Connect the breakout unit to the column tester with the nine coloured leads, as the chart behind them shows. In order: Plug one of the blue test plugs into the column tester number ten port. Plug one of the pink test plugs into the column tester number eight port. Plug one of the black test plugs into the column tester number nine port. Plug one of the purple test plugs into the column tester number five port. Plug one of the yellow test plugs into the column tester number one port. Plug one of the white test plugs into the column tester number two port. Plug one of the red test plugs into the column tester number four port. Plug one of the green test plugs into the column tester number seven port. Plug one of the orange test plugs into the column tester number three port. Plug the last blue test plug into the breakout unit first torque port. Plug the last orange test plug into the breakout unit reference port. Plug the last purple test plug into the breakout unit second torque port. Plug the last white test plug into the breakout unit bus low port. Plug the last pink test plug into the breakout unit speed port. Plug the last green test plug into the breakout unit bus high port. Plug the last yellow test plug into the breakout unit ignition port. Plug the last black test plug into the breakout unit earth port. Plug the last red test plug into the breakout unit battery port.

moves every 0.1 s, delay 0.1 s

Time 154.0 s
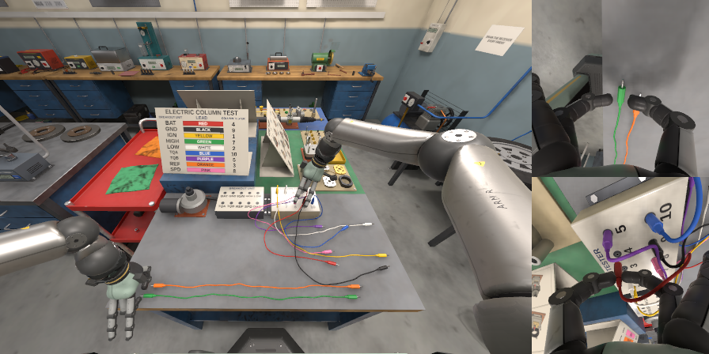C544 R541647385472596502474494404006t500485629i523604628m500509632r477603629e588550317 L401665287500599489500511599018t500519629i523398629m500483631r477397629e356557250 E500544

hold
L501499500
hold
L502499500
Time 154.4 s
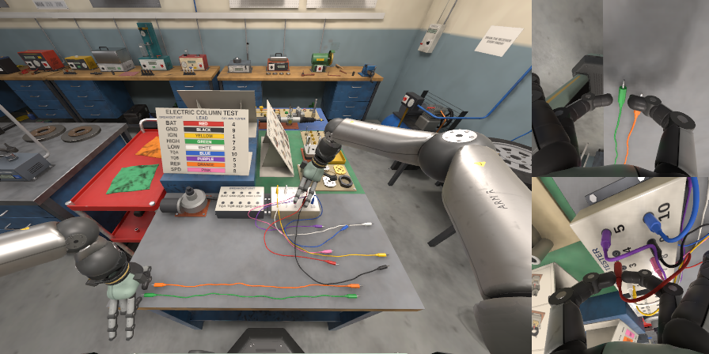C544 R541647385472596502474494404006t500485629i523604628m500509632r477603629e588550318 L401665287500599489500511599018t500519629i523398629m500483631r477397629e356557251 E500544

R503499498 L503498501
R503499498
hold
hold
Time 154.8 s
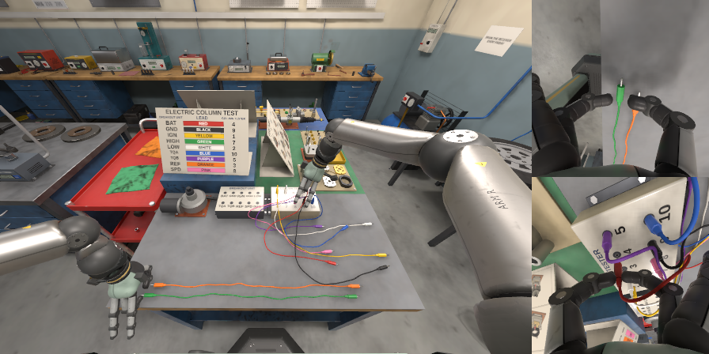C544 R542647385472596502474494404006t500485629i523604628m500509632r477603629e589550317 L402665288500599489500511599018t500519629i523398629m500483631r477397629e356557251 E500544

R501501499500500499500
R501503499501500498500
R501504498501500498500
R501505498
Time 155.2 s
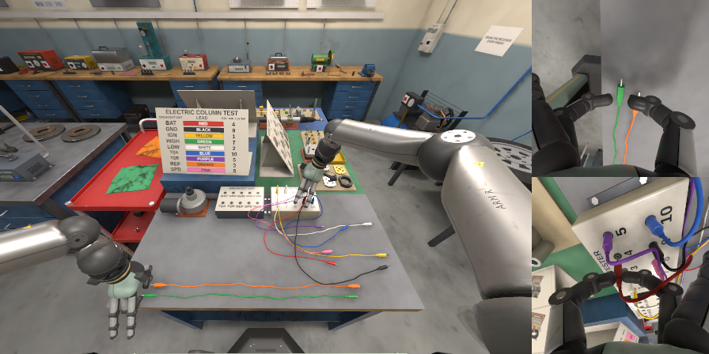C544 R542648385474596502474495404006t500485629i523604628m500509632r477603629e588550317 L402665288500599489500511599018t500519629i523398629m500483631r477397629e356557251 E500544

R501505499
R501505499
R501505499
R502506499
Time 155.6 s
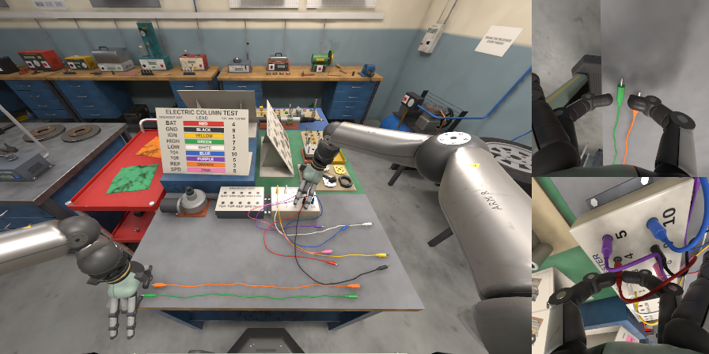C544 R542650385474597503474496404006t500485629i523604628m500509631r477603629e588552318 L402665288500599489500511599018t500519629i523398629m500483631r477397629e356557251 E500544

R502507499
R501507499
R502509499
R502510499
